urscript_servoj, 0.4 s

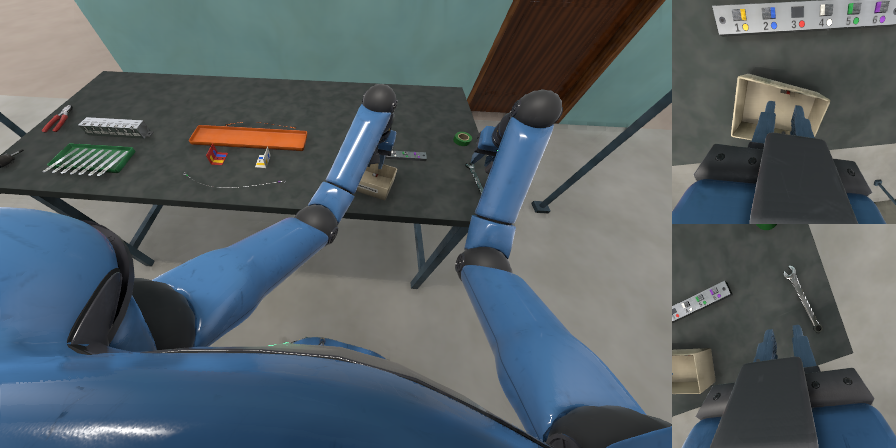R joints 3 45 91 0 -111 0, 706 -253 142, 44 -3 -90, -6 -100 0, 26. L joints -16 49 74 0 -111 11, 686 38 81, 20 -6 -98, -9 -100 4, 26. Torso joints 523. Camera 98 17 616, 53 13 -84, 24 -97 0
servoj([0.0591, 0.7913, 1.5907, -0.0028, -1.9292, -0.0019]) # right
rq_move(185) # right
servoj([-0.2850, 0.8598, 1.2857, -0.0010, -1.9367, 0.1986]) # left
rq_move(185) # left
set_torso([0.523])

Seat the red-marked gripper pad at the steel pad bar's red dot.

servoj([0.0592, 0.7915, 1.5891, -0.0028, -1.9280, -0.0019]) # right
servoj([-0.2840, 0.8805, 1.2115, 0.0044, -1.9254, 0.1918]) # left
